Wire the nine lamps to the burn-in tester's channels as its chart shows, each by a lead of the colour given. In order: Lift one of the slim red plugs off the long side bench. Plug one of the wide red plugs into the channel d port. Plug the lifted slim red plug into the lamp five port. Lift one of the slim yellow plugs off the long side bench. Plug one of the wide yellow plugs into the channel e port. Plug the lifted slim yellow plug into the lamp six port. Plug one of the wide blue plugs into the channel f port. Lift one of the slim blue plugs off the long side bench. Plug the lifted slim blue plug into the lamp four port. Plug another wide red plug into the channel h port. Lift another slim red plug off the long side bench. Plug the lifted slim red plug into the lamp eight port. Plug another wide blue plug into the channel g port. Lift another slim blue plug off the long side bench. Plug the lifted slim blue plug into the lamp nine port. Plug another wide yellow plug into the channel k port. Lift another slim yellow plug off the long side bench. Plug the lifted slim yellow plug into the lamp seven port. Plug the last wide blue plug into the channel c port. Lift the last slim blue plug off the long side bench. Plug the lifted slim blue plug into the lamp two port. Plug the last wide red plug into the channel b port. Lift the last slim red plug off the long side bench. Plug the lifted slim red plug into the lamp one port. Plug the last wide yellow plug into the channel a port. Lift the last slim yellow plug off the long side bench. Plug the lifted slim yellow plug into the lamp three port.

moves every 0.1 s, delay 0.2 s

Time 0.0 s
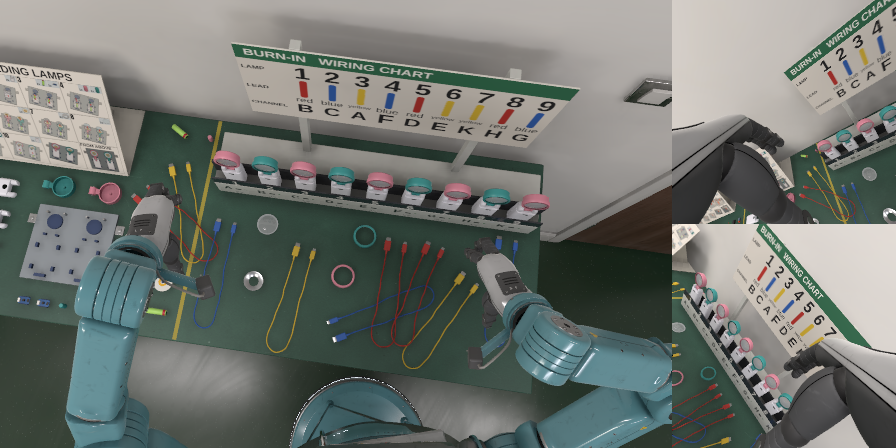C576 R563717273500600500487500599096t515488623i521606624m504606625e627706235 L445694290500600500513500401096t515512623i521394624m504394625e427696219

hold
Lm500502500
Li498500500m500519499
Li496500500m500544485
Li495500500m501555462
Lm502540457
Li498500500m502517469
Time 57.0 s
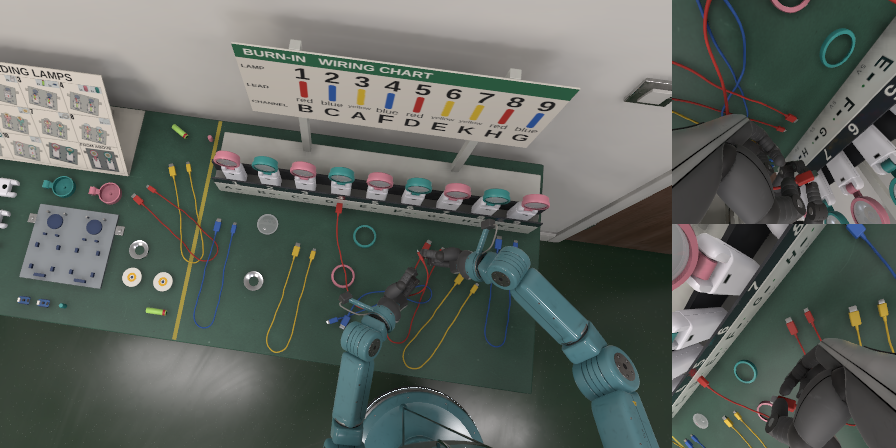C576 R553804303405524520525597505001t518534607i518557609m506544567e637775236 L552804296556477580472404492009t518470606i518436608m506456574e513817189

L508497510501494498500e507500505
L506497510e500500510
L504498508500499500500e499500509
L502499505
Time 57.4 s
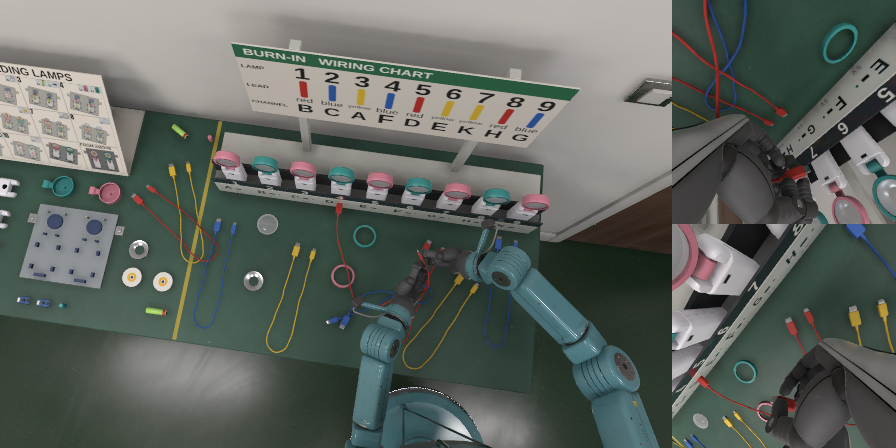C576 R553804303405524520525597505001t518534607i518557609m506544567e637775236 L555803300545473585469406487009t518470606i518436608m506456574e518817189

L501499502t500500501
Rt501503498 Li500500501
Rt502504498i501497498
Ri501496498m500500499
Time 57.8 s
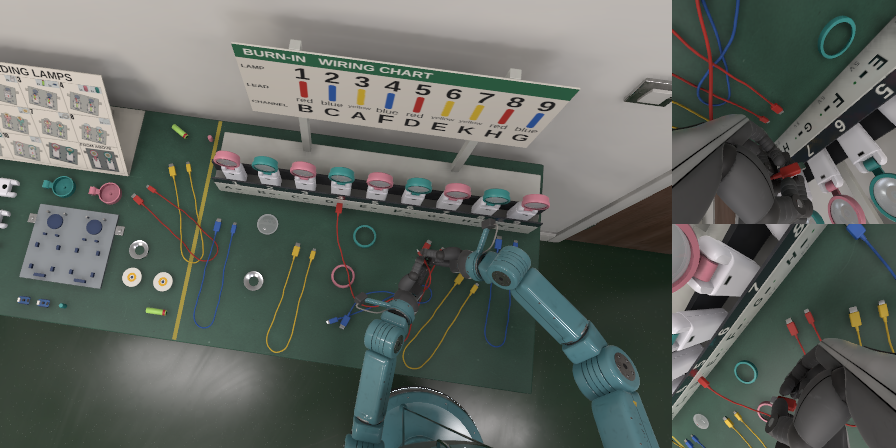C576 R553804303405524520525597505001t518534607i518557609m506544567e637775236 L556803302544474586469406487009t517470606i518436607m506456574e518817191

Rt501505498m500500498
Rt500505497m500500497
Ri500496498 Li499500501
Rm500501498
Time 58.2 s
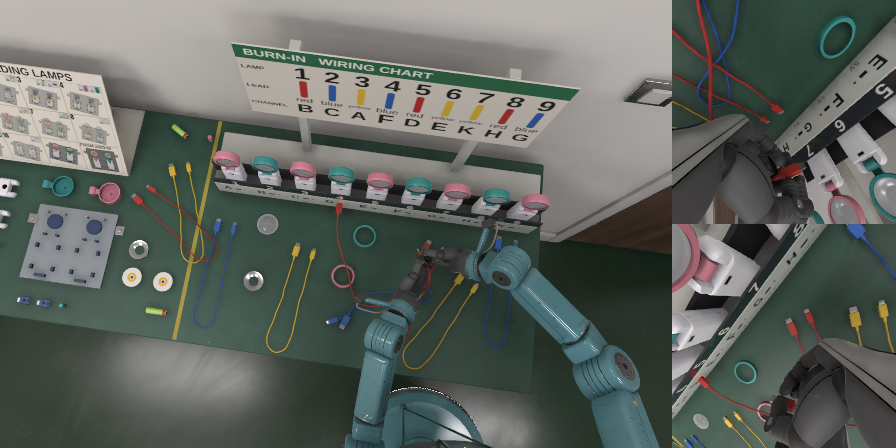C576 R553804303405524520525597505002t519534607i519556608m506544566e637775236 L556803302544474586469406487009t517470607i518436607m506456574e518817191

hold
L501499501
Lt500495500i500505501
Li500505500
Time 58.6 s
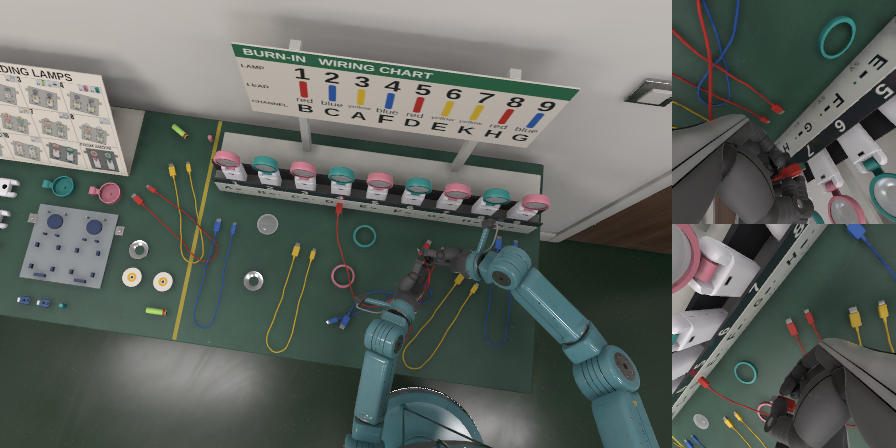C576 R553804304405524520525597505002t519534607i518556608m506545563e637775236 L556803302544474586469406487008t517470607i518437608m506456574e518817191

Li501505500
Lt500502499i500505500
L501499501i500502500
Lt500499499i500502499m500500499
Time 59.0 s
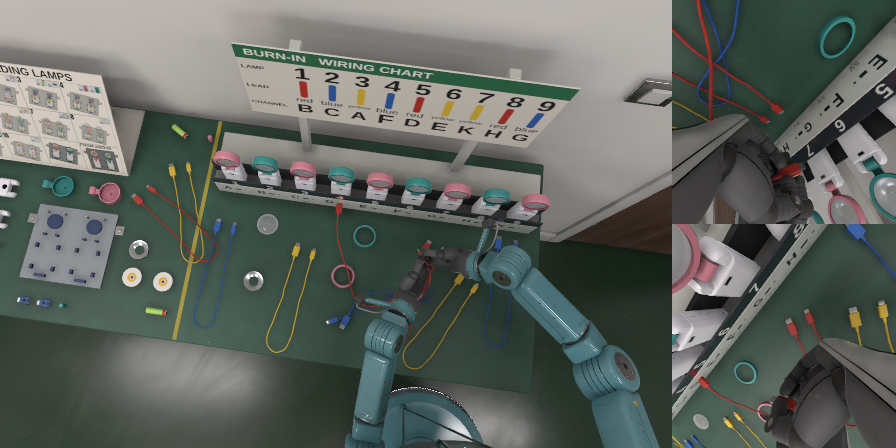C576 R553804304405524520525597505002t518534607i518556608m506545563e637775236 L557803302544474586469406487003t517467607i518442608m506456574e518817191

Lt501494497i501504497m500500497
Lt501492496i501506496
Lt501492496i501508496m500500497
Lm500500497
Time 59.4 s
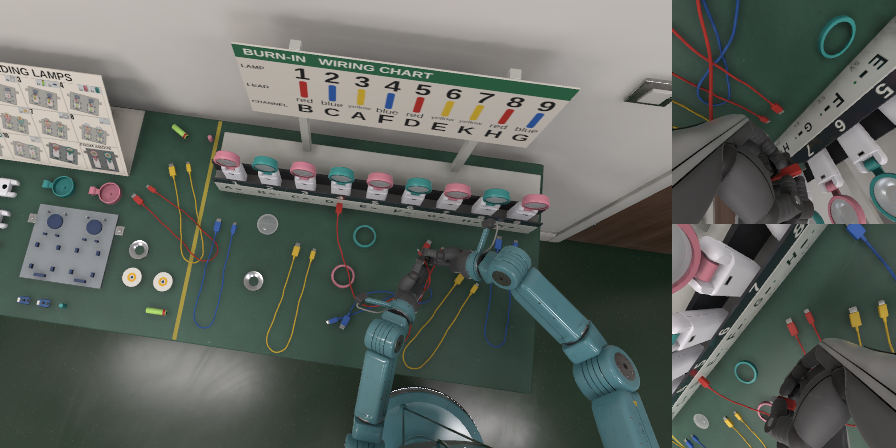C576 R553804303405524520525597505002t518534607i518556608m506545563e637775236 L557803302544474586469406487001t518466605i519443607m507456572e518817192

Lm500500497
Lt501493497m500500497
Lm500500497
Rt501503498i500498499
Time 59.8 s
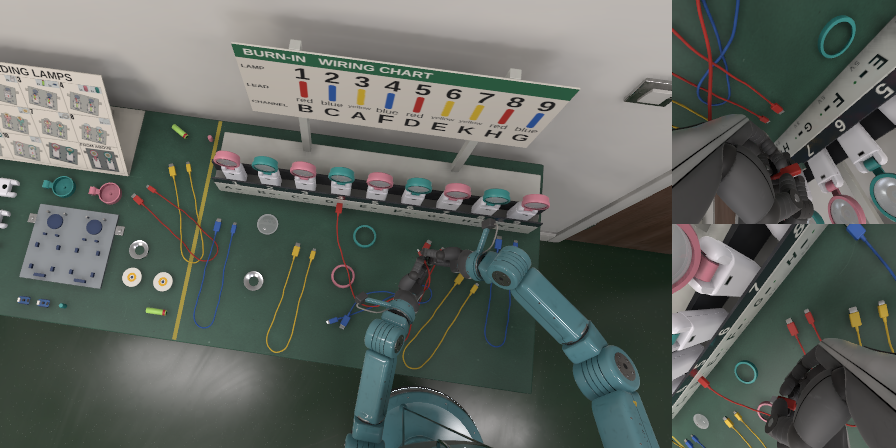C576 R553804303405524520525597505002t518534607i518556608m506545563e637775236 L557803302544474586469406487001t518465605i518443607m507456568e518817192

Rt500501500i500499500 Lm500500497
Rt500499500i500501500
Rt500498500i500502500
Rt500497500i499503500 Lm500499498
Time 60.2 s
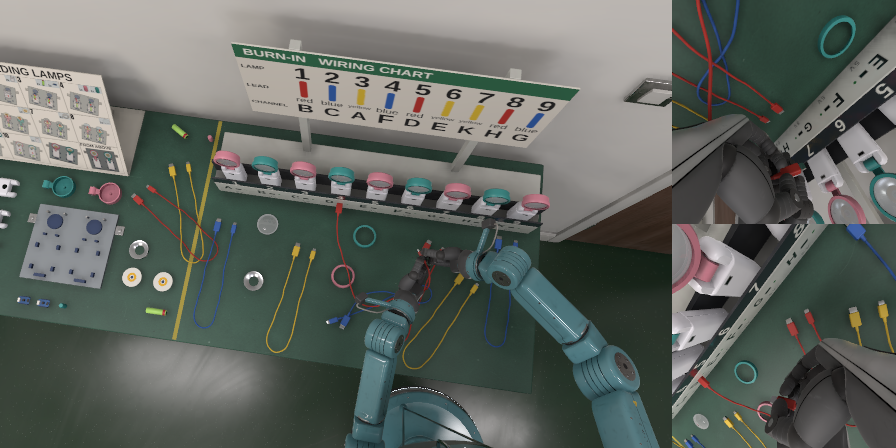C576 R553804303405524520525597505003t518533607i519556608m506545563e637775236 L557803302544474586469406487001t518465605i518443607m507456565e518817192

Rt500497500i499504501
Rt500494501i499511500m500499504
Rt500497500i499512500m500498507
Ri499511500m500498508
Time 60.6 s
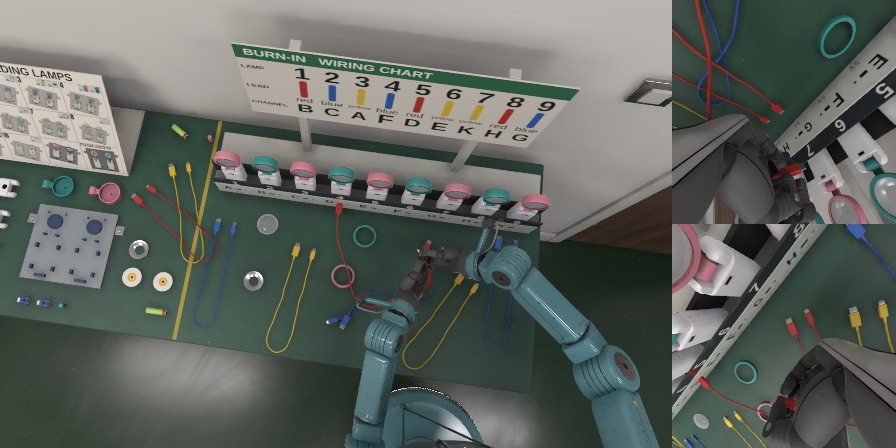C576 R553804303405524520525597505009t518529607i518560607m506545564e637775236 L557803302544474586469406487001t518465605i518443607m507455563e518817192

Rt500501499i499506500m500500506
Rm500500504
hold
Ri499500501
